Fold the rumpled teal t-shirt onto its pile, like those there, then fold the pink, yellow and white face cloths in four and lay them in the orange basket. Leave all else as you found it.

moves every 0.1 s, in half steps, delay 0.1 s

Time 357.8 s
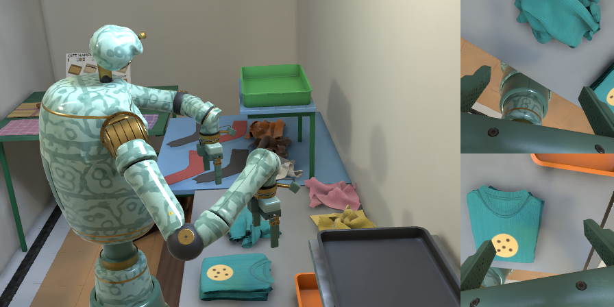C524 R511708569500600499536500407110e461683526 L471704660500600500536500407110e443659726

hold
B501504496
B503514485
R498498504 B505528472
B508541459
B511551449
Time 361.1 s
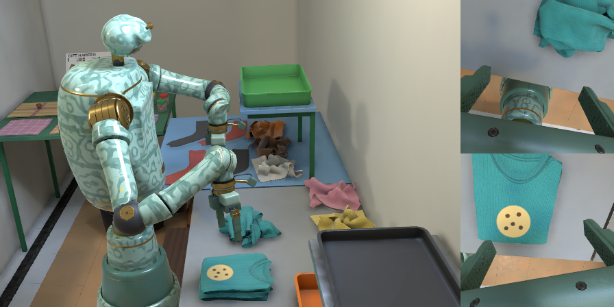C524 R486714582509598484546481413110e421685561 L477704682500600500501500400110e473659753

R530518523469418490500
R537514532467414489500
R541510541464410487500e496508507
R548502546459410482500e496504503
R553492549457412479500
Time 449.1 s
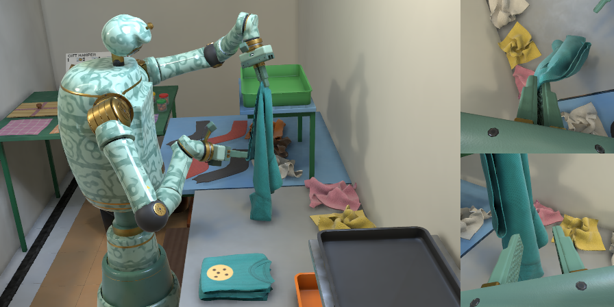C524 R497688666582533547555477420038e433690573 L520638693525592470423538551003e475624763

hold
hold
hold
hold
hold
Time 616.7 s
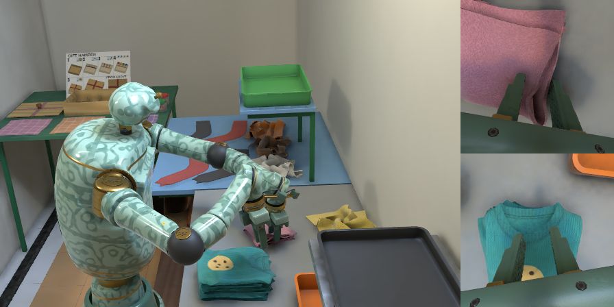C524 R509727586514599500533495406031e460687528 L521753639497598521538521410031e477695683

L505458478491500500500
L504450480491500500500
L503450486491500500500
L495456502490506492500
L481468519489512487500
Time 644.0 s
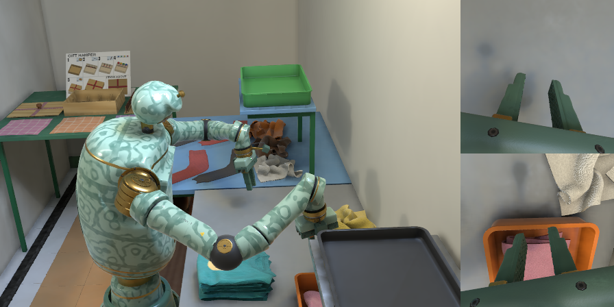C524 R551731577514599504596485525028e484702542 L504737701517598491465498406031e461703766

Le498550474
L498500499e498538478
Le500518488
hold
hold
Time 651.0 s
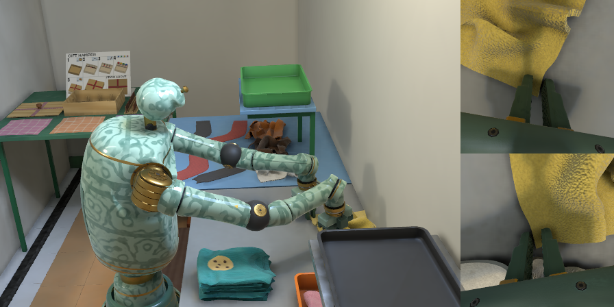C524 R573760634509599506585489551013e505706595 L557759678510599504408510462013e487706706

R502502501 L504502502
R502502501 L504502502
R502502501
hold
hold
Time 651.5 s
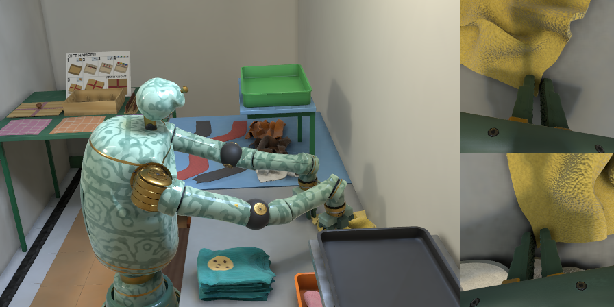C524 R574760634509599506585489551010e505705596 L558759678509599504408510462010e487705706

R500502500500500500497 L500502500500500500497
L502502501500500500497
hold
R502504501
hold
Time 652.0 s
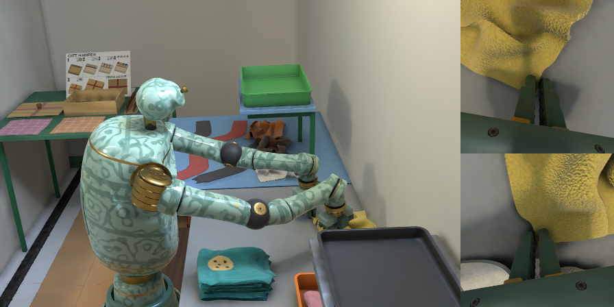C524 R574760634510599506585489551007e505705596 L558759678510599504408510462007e487705705

hold
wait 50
R499488497502506496500 L497490505502500496500
R498472495503510495500 L493476508504502493500
R497464494502514492500 L490468510503504490500
R491460495502514492495 L487466511502504492495
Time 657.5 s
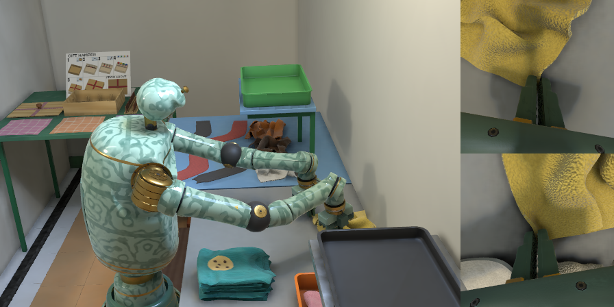C524 R574757634512599507587486548004e505706593 L558756679512599505408513463004e487706709

R489462496504514493500 L484466512502504492500
R489462496504514493500 L484466512504504493500
R488464498504512493500 L483466514504504493500
R485464499505512491500 L482464515503504490500
R482464499505512491500 L482466515503504490500
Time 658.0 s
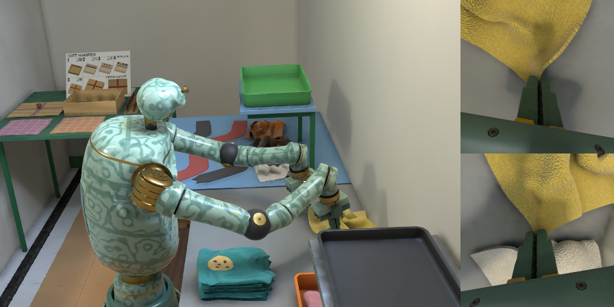C524 R572747633521598508591478536003e505708585 L554747683520598507408522467003e485710718

R478464502503510490500 L480466516503506490500
R472464501503508490500 L477466517503508490500
R465464501503508490500 L475466521504508489500
R461464501503508490500 L472466521504508489500
R458466502503508490500 L471464523503508490500
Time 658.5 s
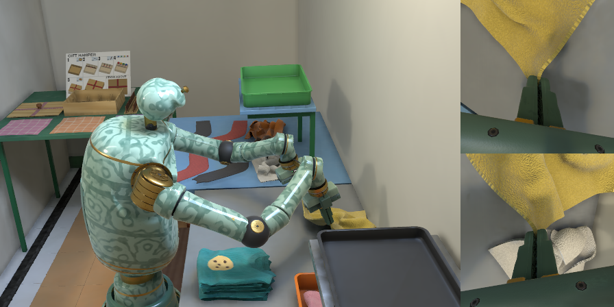C524 R565738633531595509591468527003e503710577 L549738687531595508409532473003e482711728

R452466504503508490500 L471464523503508490500
R452468504503508490500 L471466523503508490500
R469480503 L481480515503506495500
R489492503501502498500 L493492505
R500500500
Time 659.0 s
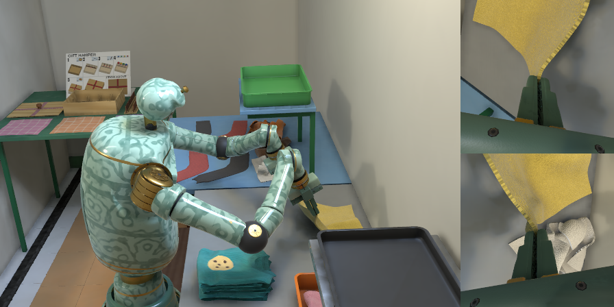C524 R554730634540591509589459520003e502709571 L541730693540591508411541480003e479711738

hold
R498498499
hold
hold
hold
hold
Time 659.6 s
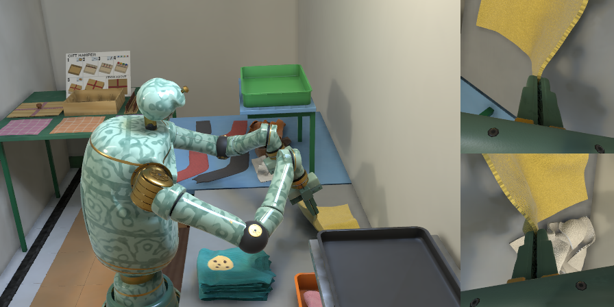C524 R555730634540591509589459520003e502709571 L542730693539592509411540480003e479710738

L498500499501500498500
hold
hold
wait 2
B494501500
B480503500
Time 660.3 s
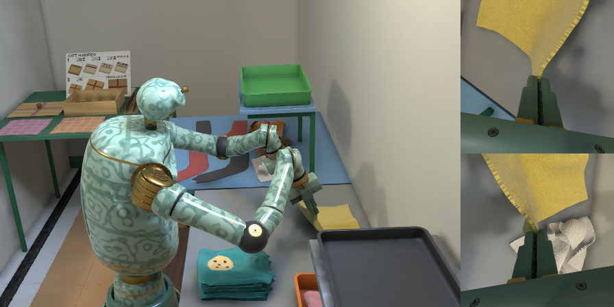C524 R555730634540591509589459520003e502709571 L542730693540591509411541480003e479711738

B466505500
B459507500
B462507499
B474504500
hold
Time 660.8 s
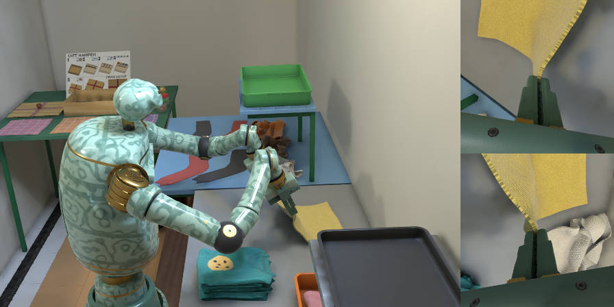C524 R536729634540591509589459520003e485709571 L523729693540591509411541480003e462711738

hold
hold
hold
hold
hold
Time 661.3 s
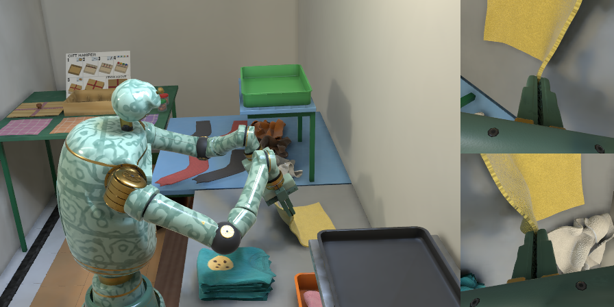C524 R535730634540591509589459520003e482709571 L522730693540591509411541480003e460711738

hold
hold
hold
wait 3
R471506495500502504500 L472504496500502504500
R444512490498502508500 L447510494498502508500
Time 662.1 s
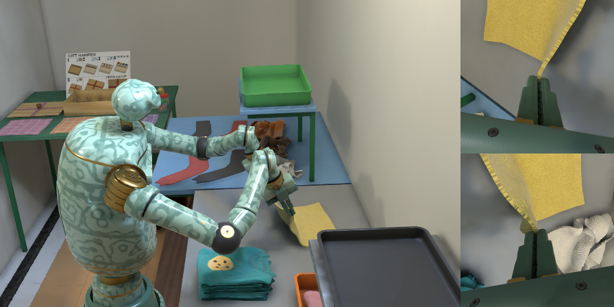C524 R535730634539592509589460520003e482709571 L522730693539591509411540480003e460711738

R432514486496502511500 L436514492499502511500
R432512488498502512500 L438514493498502512500
R433514489498504512500 L438514493497502514500
R433514489497504514500 L438512493497502514500
R433514489497502514500 L438512493498504512500e491494520
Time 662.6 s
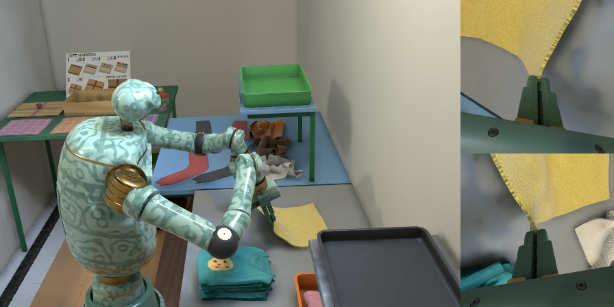C524 R518734630531595506593468518003e481708563 L506734691531595506407531481003e457709745

R435514490498502512500 L439514492498504512500e490496518
R437514491498502512500 L439514492497502514500e493494517
R437512491497502514500 L439512494497500514500e493490517
R436514492499502515500 L439512494500502513500e494492515
R436512492499502515500 L439512494500502513500
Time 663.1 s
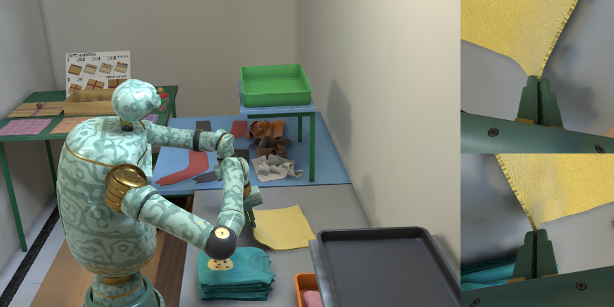C524 R501737628521598503596479517003e480705557 L490737689520598504404521482003e455707750

R436514492497502514500 L440512492497502514500
R439512492497502514500e498498492 L442512493497502514500
R439512492497502514500 L444512494498502512500
R439512492498502512500 L444512494500502513500
R439510494498502512500 L444510494499500515500e493504505
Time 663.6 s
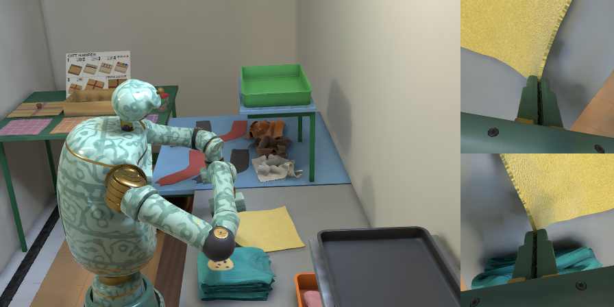C524 R484741625509600501598491516003e479704554 L474741687510600502402510484003e453706753

R446510495498500512500 L446510495498500512500
R465506497500500509500 L465506497
hold
R498500499
R500500500499500502500 L500500500499500502500
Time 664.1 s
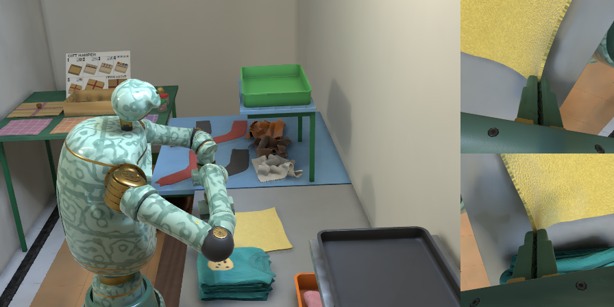C524 R475743624502600501599498515003e478703553 L465743686503600501401503484003e452707754

hold
hold
hold
R512486502 L513486500501502503500
R525474504 L526474503
R534472505501500503500 L537472504499500502500
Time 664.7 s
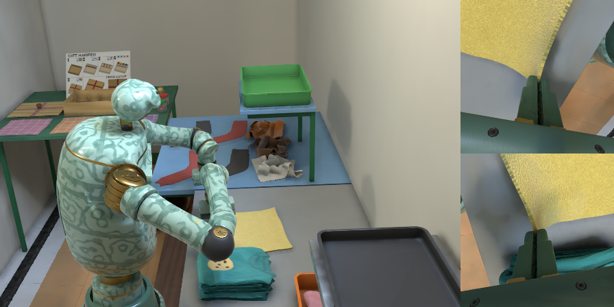C524 R476742624502600500599498515003e478702554 L466742686502600500401502485003e452706754

R538474505 L540474506
R543474505499502502500e510488510 L543474505499500502500
R545478506 L546478507
R551480507501502503500 L553480508499500502500
R557480508500500504500 L560480508498502504500
